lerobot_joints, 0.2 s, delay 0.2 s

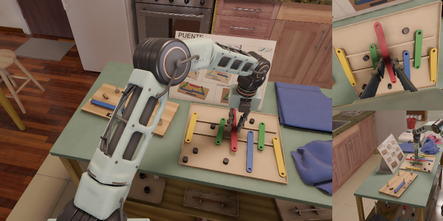R joints 26 47 -30 78 24 62 -50, 455 -410 51, 0 0 -100, -17 -99 0, 20. Torso joints 271. Base. Camera -128 -148 748, 69 0 -72, 0 -100 0
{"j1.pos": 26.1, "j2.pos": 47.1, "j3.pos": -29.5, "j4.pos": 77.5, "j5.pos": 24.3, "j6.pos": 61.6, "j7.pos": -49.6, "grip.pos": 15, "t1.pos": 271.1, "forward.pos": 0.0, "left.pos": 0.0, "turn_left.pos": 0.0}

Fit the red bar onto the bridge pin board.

{"j1.pos": 21.6, "j2.pos": 40.9, "j3.pos": -29.7, "j4.pos": 78.3, "j5.pos": 20.9, "j6.pos": 66.0, "j7.pos": -48.3, "grip.pos": 0, "t1.pos": 271.0, "forward.pos": -0.1, "left.pos": 0.0, "turn_left.pos": 0.0}
